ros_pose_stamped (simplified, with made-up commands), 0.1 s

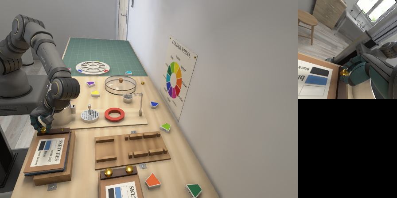R 258 -348 875, 0 -1 -100, -87 50 -1, 13, tips 12 27 104, 20 52 105, 4 53 105. Base. Camera 437 -879 1350, 29 79 -54, 95 -27 13
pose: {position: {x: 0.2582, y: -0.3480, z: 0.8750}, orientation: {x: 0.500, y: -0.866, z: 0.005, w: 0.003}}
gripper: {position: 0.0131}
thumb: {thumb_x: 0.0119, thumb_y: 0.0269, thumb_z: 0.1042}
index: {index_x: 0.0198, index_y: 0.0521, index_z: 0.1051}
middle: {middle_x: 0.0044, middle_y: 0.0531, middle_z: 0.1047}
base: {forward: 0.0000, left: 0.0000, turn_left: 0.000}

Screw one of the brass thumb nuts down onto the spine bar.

pose: {position: {x: 0.2584, y: -0.3484, z: 0.8757}, orientation: {x: 0.412, y: -0.911, z: 0.000, w: 0.003}}
gripper: {position: 0.0000}
thumb: {thumb_x: 0.0147, thumb_y: 0.0418, thumb_z: 0.0992}
index: {index_x: 0.0181, index_y: 0.0436, index_z: 0.1023}
middle: {middle_x: 0.0046, middle_y: 0.0453, middle_z: 0.1017}
